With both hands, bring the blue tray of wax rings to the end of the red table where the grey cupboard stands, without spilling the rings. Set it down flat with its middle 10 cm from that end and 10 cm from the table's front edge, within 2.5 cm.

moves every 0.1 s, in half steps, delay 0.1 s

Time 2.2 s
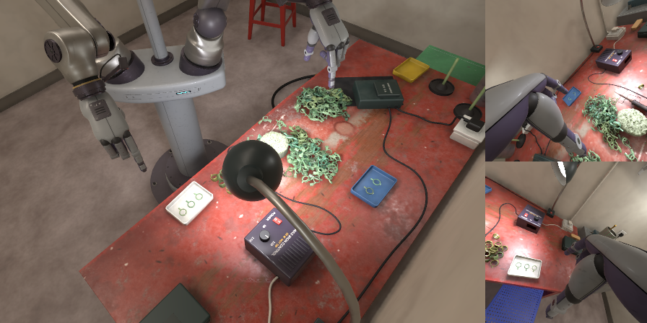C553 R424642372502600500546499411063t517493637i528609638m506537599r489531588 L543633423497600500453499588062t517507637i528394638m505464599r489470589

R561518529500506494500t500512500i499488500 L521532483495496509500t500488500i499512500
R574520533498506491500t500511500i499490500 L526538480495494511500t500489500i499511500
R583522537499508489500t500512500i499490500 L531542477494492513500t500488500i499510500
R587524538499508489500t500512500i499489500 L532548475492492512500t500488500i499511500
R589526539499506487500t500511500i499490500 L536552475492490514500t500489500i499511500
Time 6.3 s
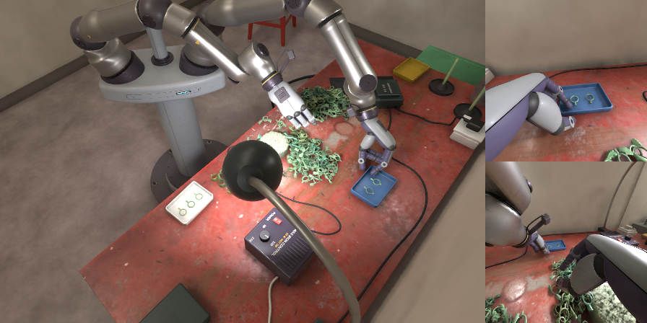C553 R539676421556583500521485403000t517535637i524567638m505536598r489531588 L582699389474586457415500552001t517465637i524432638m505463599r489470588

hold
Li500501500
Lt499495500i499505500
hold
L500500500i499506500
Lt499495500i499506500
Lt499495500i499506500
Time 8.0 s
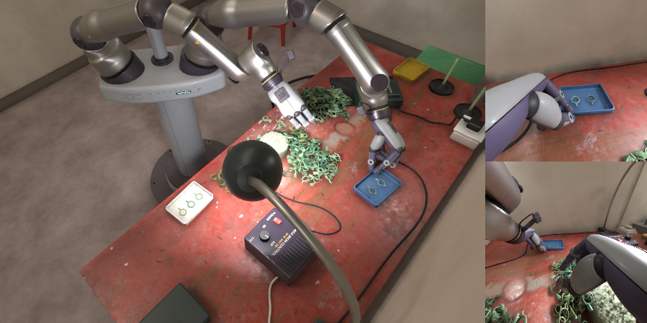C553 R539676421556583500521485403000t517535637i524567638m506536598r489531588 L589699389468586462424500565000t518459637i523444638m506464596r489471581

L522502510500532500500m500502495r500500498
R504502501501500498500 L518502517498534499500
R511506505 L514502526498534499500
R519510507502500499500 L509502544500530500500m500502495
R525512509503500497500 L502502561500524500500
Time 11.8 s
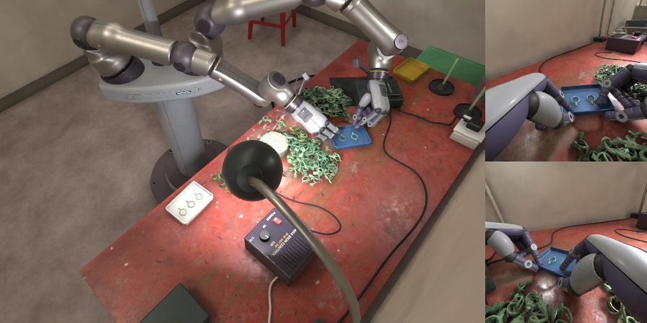C553 R562697429567573513533487406000t518535636i524567638m506536598r489531588 L583699434453586481463500593000t518458637i523444638m505466592r489471579

hold
Rt499504500i499495500
Rt499500500i499495500
Rt499499500i500495500
Ri500495500
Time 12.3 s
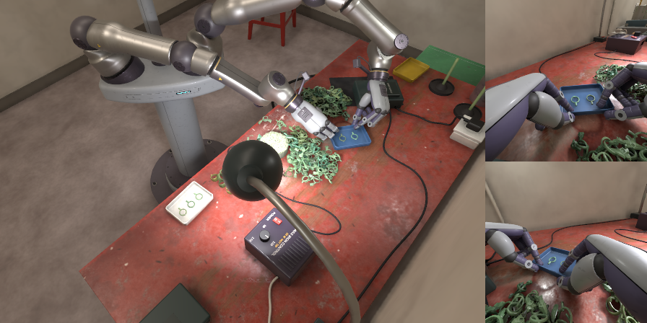C553 R562697429567573513533487406000t518537637i523560638m506537599r489531588 L583699434453586481463500593000t518458637i523444638m506466592r489471579

Rt499504499i500498499
Rt499508498i499495497m500498496r500499496
Rt499507499i500497498m500498495r500498495
Rt499505499i500498499m500498495
Rt499503499m500498495r500499495
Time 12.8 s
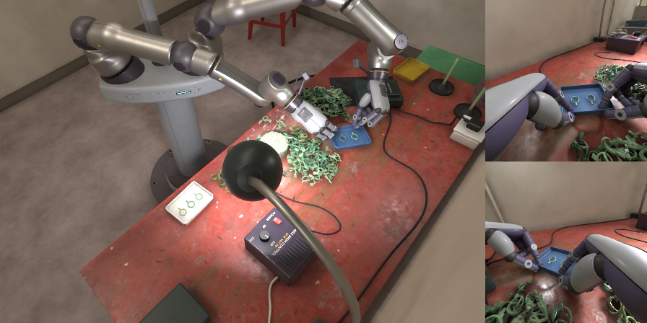C553 R562697429567573513533487406000t518539637i523557637m506536596r489529584 L583699434453586481463500593000t518458637i523443638m506466592r489471579

Rm500498495r500499496
Ri500498499m500498495r500500496
Ri500497499m500499495r500500497
Li499509497m500501497r500500499
R500496500 L501498498t499490497i499511496m500502495r500500496
R500490500 L501492498r500501495
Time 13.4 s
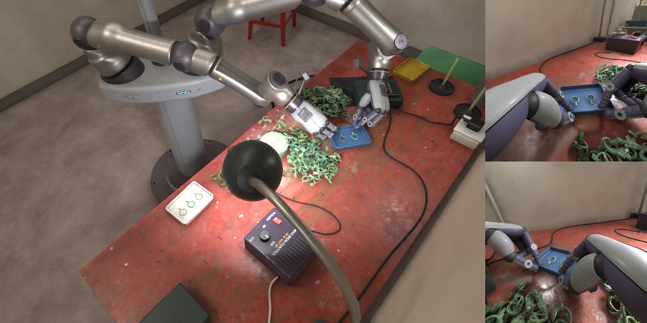C553 R562697429567573513533487406000t518539637i523557637m506534590r489529578 L583699434453586481463500593000t518458637i523444638m506466592r489471579

R500478500 L501482498t499491497i499510496r500501495
R500472500 L501472498t499493498i499507498m500501495r500500497
R500466500 L501468498r500500501
R500468500 L500468500i499506498m500501497r500499503
R500472500 L500474500m500500499r500500504
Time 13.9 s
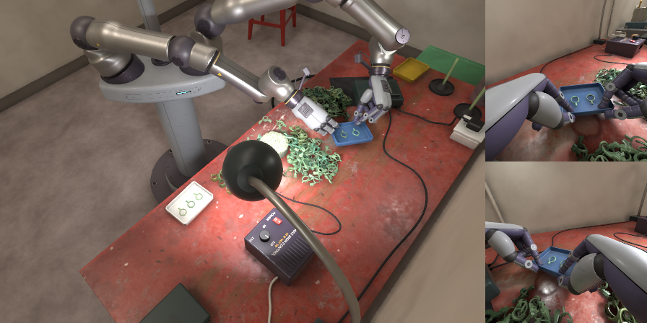C553 R562690429567573513533487406000t518539636i523557637m506534589r489529578 L583693433453586481463500593000t517459638i523445638m505467588r489472574

R500482500 L500482500
L500490500
R500498500
hold
hold
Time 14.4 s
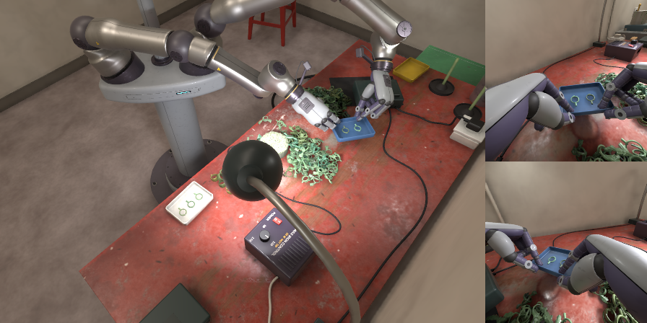C553 R562687429567573513533487406000t518539636i523557637m505534589r489529578 L583689433453586481463500593000t517459638i523445638m505466589r489472577

R497486497 L497486497
R491472494499502502500 L492472492500502500500
R481464485499504502500 L482464481500504500500
R471464478499506502500 L471464471500506500500
R457460468499510504500 L458462457500510500500
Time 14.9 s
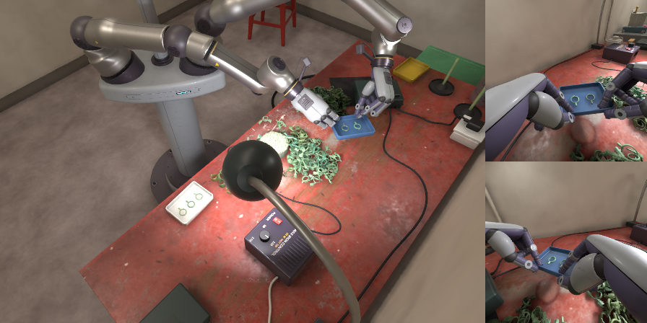C553 R560682427566574512531487406000t518539636i523557637m505534589r489529578 L581684432453586482464500593000t517459638i523445638m506466589r489472577

R448462461501512504500 L449462451500512500500
R440464455501512504500t500504499 L441464442500512500500
R433464449500514506500t500505499i500496499m500499498r500500499 L434464436498514499500
R432468446500514506500m500499497r500500497 L433468434500512500500
R431472442500512506500t500506499i499495498m500499495r500500496 L432472432500512500500
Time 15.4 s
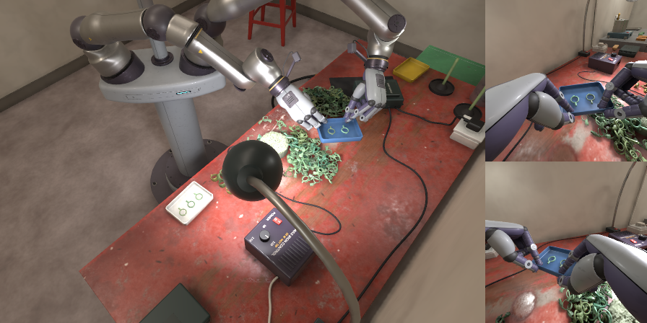C553 R546672416565576504521487403000t517539636i523557637m506534588r489529578 L567674417452586487474501597000t517459638i523445638m506466589r489472577

R431478440500510506500t500507498i499494497m500499495r500500495 L430478431499510502500
R429482439501510504500m500499495r500500496 L430482431499508502500
R430488437501508504500t501508498m500499495r500500497 L430486431498508499500
R431492434500506506500m500499495 L430492429498506499500
R431496434500506506500t501505499i500496499m500500497 L430498429
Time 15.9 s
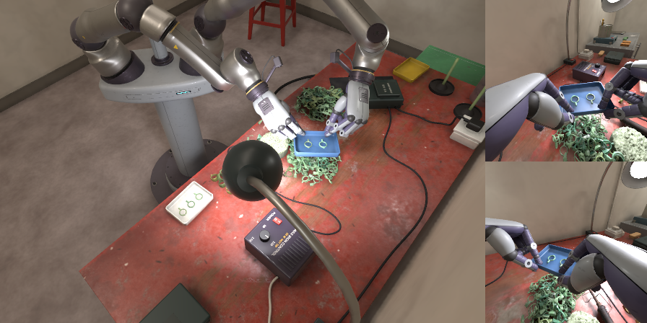C553 R526666399561579498511488401000t517540637i523557637m506532583r489529572 L548668399450586491483501599000t517459638i523445638m506466589r489472577

R431500434500504506500t500504499m500500501r500500501 L428500431500502500500
R429504433500502506500t500503499i500497499m500500503r500500503 L427502432
R427506434501502504500m500500505r500500504 L425504434
R424506438501502504500m500501505r500500504 L422506437t501491498
R423506442501500504500r500500503 L421508441498500501500t501490497i500507497m500501498
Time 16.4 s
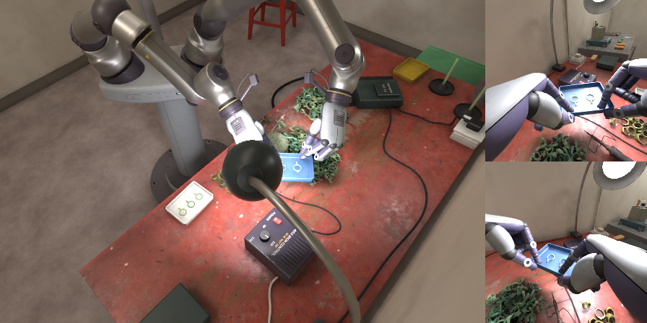C553 R507666380557582496508489401000t517540637i523557637m505532583r489528574 L528668380450586492485500599000t517459638i523445638m506466589r489472577

R419504447500500506500m500501504r500500503 L417506446t501489497i499508497m500501497r500500498
R414504452502502507500 L412504449i499510497m500501495r500500496
R412502457501502504500 L410502457t501489497i499511496r500500496
R411502461501500504500t501505498 L409500461m500501495r500500496
R409500467500502506500 L408498466t501489497i499509497m500501495r500500497
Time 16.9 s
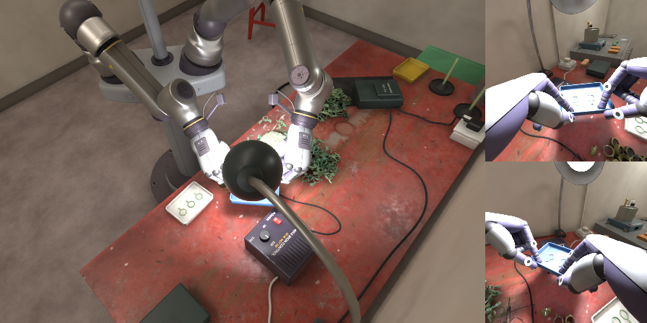C553 R481667365553585496507490401000t517539637i523557637m506533587r489528578 L502670364450586492486501599000t517459638i523445638m506467586r489472574

R407500468500502506500 L405500468500502500500t501490497i499508497m500501495
R408502471501502504500t500506499i499496499m500500499r500500499 L405502468t501489497
R408506473503504505500m500500498r500500497 L405506468500504500500t501490497
R408508473503504505500 L407508468t501489497
R409512469501504504500m500499498r500500497 L406512466498504501500t501490497
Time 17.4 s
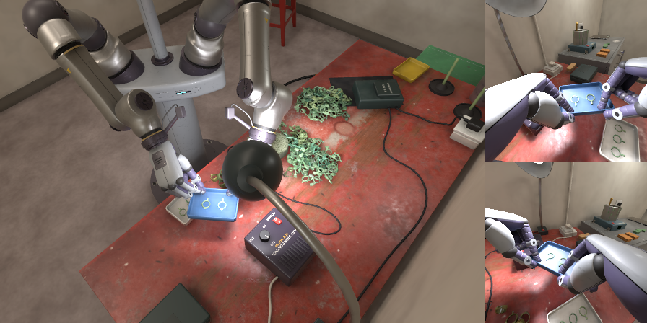C553 R455668356548587495505492400000t517540637i523557638m505533586r489528576 L477671355450586493488501599000t517459638i523445638m505467584r489472571

R411518468501506504500m500499498 L409516463498504501500t501489497
R416522465500506506500t501505498i500497499m500499499 L414522460500506500500r500500501
R419528461502508507500t501506498r500500501 L415526456500506500500t501490497i499507497m500501499r500500502
R424530461503508505500t501505499m500500501 L419530455499506502500
R432532461501508504500t501506498 L427530455498506501500t502489497i499508497
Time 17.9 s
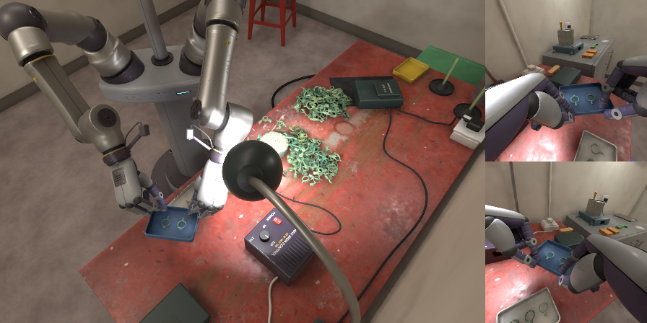C553 R431674346544590493499493400000t517540637i523557638m505532585r489528575 L452676344449586495493501600000t517459638i523445638m506467584r489472572

R438534462501508504500i500495498m500500499r500500499 L434532455498508499500t502488496i499509496m500500497r500500499
R445532464501506504500t501508498m500500497r500500498 L443530459500506500500m500500496r500500498
R451530468499506504500t501508498i500494498m500499496r500500496 L448530463500504500500i499510496
R460526472499506502500m500499495 L457526468498504501500m500501496
R463526475501506502500t501507498i500495498 L460526471498506501500
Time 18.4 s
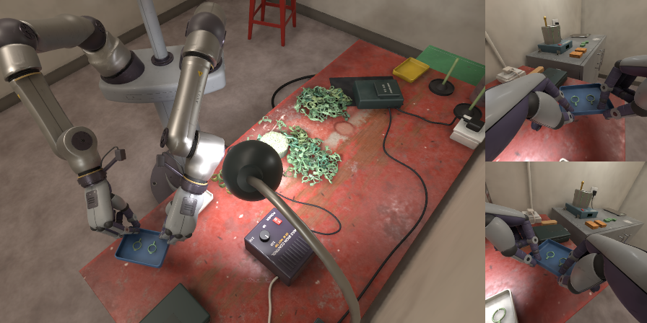C553 R415682337540591491493493400000t518540637i523557638m505532583r489528573 L436685333449586498499501600000t517457637i523444638m506467582r489472571

R470524479i500494498 L468526475
R478526484499504502500t501508497m500500498 L474524481500502500500t501492498i499508497m500500498
R485522488t500507498i499495498 L481520486500502500500t501494499i499507498m500500501r500500502
R488518491 L486518492m500500503r500500504
R495512496t501508498i500494498 L493510496t502492498i499508497m500500504r500500505
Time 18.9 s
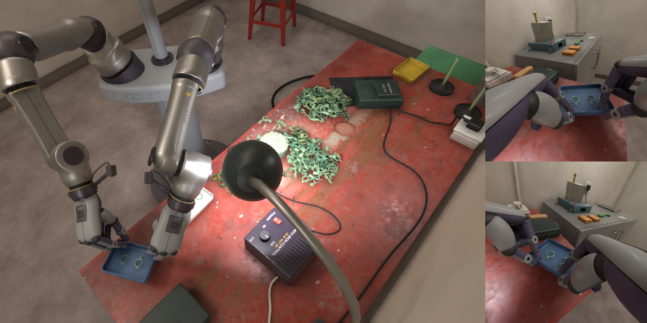C553 R408688332539592490490494401000t518540637i523556638m506532581r489528571 L429691328449586500502501600000t517458638i523444638m505467582r489472571

Rm500500498r500500499 Lt502491497i499508497r500500503
Lt502490497i499509497m500500501r500499500
L500500500t502489496i499510496m500500499r500500498
L500500500i499511496m500500497r500500496
R498506499502500501500 L496506499m500501497
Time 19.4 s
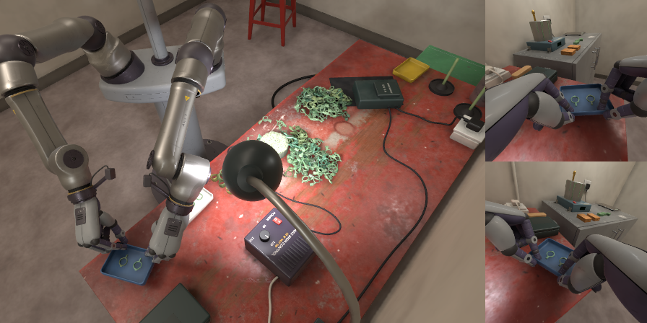C553 R407690332539592490490493401000t518540637i523556638m506532580r489528571 L428692327449586500502502600000t517458638i523444638m506467583r489471574

R494514498504500501500 L492514498504500499500m500501496r500500497
R490520497506500500500 L489520495506502500500
R490522497506502500500 L488522497506502500500
R494522498506502500500 L492522498504500499500
R498518499504500501500 L496518499502500501500t502489497i499509497
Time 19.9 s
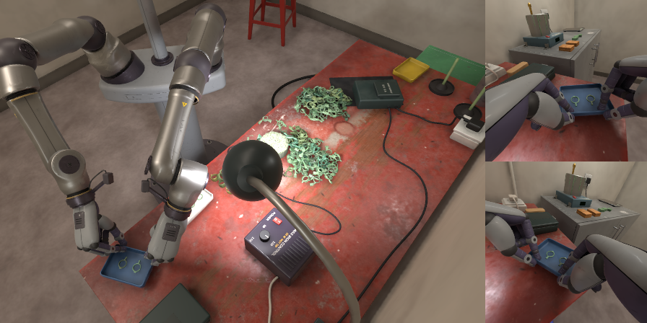C553 R405694331539592494489498401000t518540637i523556638m506532580r489528571 L426697327449586503503498600000t517459637i523445638m506468582r489472571

R498514499 L498516499502500501500t502488497
R500512500 L498510499
Rt501507498i500496498
Ri500497498m500500501r500500501 Lt502489497
Ri500496498 Lt502488496
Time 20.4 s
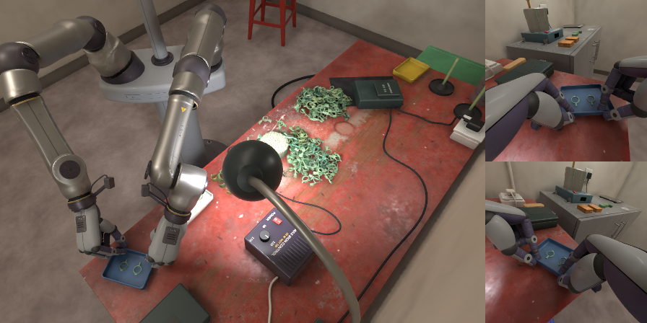C553 R405697331538592495489499401000t518540637i523556638m506532580r489528571 L426699327449586504502497600000t517459638i523445638m506468582r489472571

Rt501508498i500495498
Rm500500499r500500499
R501500498i499494498m500500498 L500500500m500500497
R501498498t500506498i499496498m500500499r500500499 L500498500t502491497i499507497m500500498
Rt500502499i500498499r500500501 Lt501497499i500502499m500500499
Rt500499500i500501500m500500501 Lt500501500i500499500m500500501
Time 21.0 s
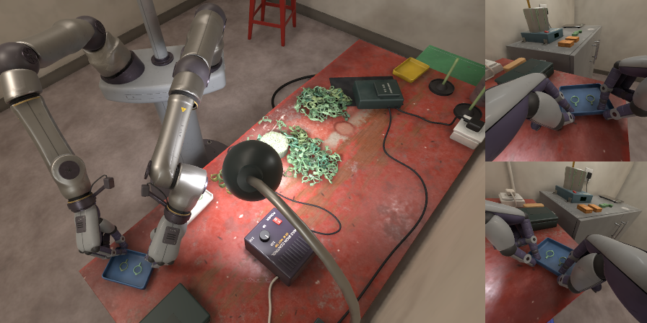C553 R405696331538592495489499401000t518540637i523557637m506532580r489528571 L426699327449586504503496600000t517459638i523445638m505468582r489472571

Rt500498500i500501500 Lt500501500m500501500
Rt500498500i500502500 Lt500502500i500499500m500500499
Rt500498500i500503500 Lt500503500i500498500m500500499
Rt500496500i500504500 Lt500505500i501493500m500499502r500500503
Rt500498500i501506500m500500505r500500505 Lt500507500i501490500m500500507r500499509
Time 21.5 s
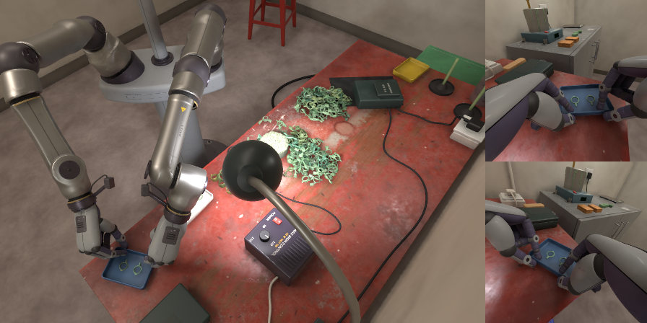C553 R405696331538592495489499401000t517537637i523560638m506532581r489528572 L425699327449586504503496600000t517462638i523441638m505468582r489472571

Rm500502510r500501510 Lt500503500i501492500m500497513r500499512
Rt499501500m500503510r500502510 Lt499500499r500498512
Ri500502501m500503510r500502510 Lt499498499i500499500r500498508
Rm500502508r500501507 Lm500499504r500499505
R500496500m500501506r500501505 L500496500i500501500m500498504
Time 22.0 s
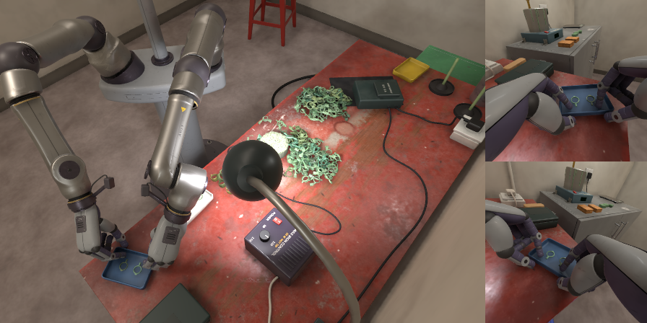C553 R405696331538592495489499401000t517536637i524566638m505535594r489530585 L426699327449586504503497600000t517464637i524433638m506465595r489470586

R499482502498500499500m500501503 L499482502r500500502
R500466506496500501500m500501502 L499466504498502499500
R498452514495500505500r500500501 L500452515500504500500
R495448528494502507500t500498500i500502500m500500502 L501448527502504501500t500502500i500497500m500500501
R489452549495504511500t500493500i501507500 L499452548509506498500t500508500i501492500
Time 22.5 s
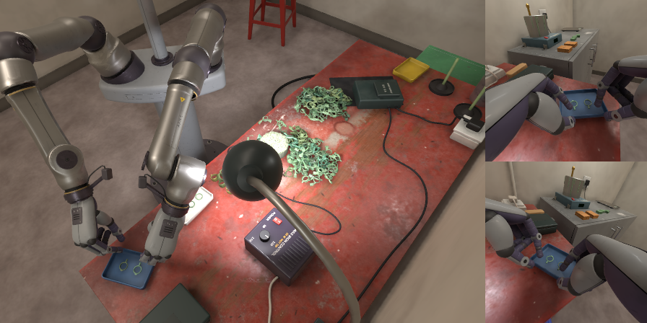C553 R404687334536593491488495401000t517536637i524566639m505536598r489531588 L426689330449586505505497600000t517465637i524434638m506464598r489470588

R484464566498504516500t500490500i501510500m500500501 L499466566513508497500t500510500i501490500
R484474572498502516500 L499474572515510498500t500508500
R485482571498502514500 L498480568513510497500
R485484562501502513500 L498484560511508497500
R487486555501500511500 L500486554511506499500
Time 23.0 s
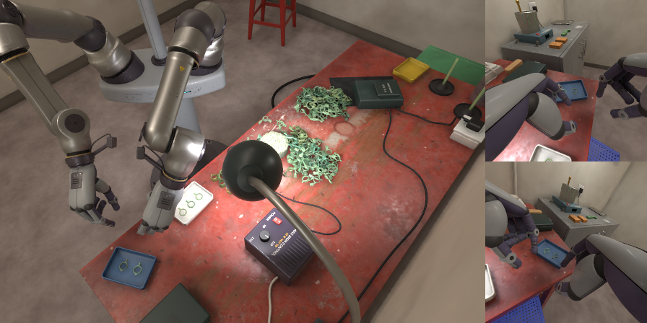C553 R399679352523596488486491401013t517526637i525576639m506536599r489531588 L425682348452586519512485598014t516474637i525424639m505464598r489470588

R487490546502498507500 L498490545509504498500
R490492537503498503500 L498492537507504498500
R495494519 L499494520
R498498506502500501500 L500498506502502501500
hold
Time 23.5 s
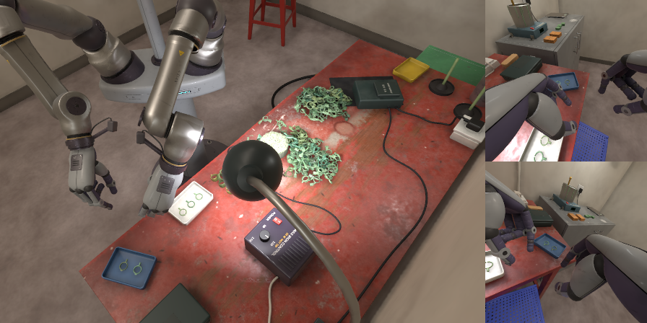C553 R397677360520597489487491401013t517526637i525576639m505536599r489531588 L425680357453585524514480597014t516474637i525424639m506464598r489470588

hold
hold
hold
hold
hold
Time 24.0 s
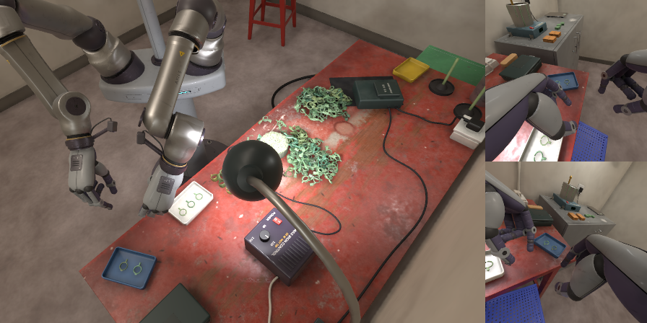C553 R397677360520597489487492401013t517526637i525576639m505536599r489531588 L425680357453585525515480597014t516474637i525424639m505464598r489470588

hold
hold
hold
hold
hold
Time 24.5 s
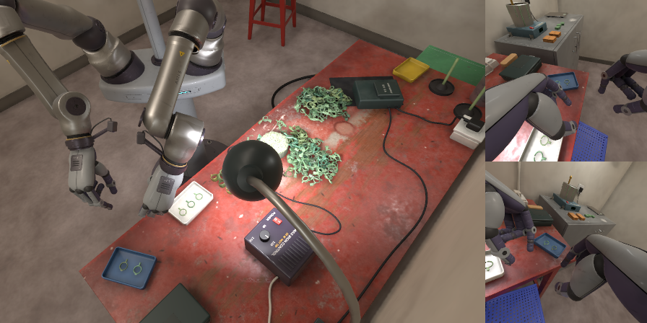C553 R397678360520597489487492401013t517526637i525576639m506536599r489531588 L425680357453585525515480597014t516474637i525424639m506464598r489470588

done
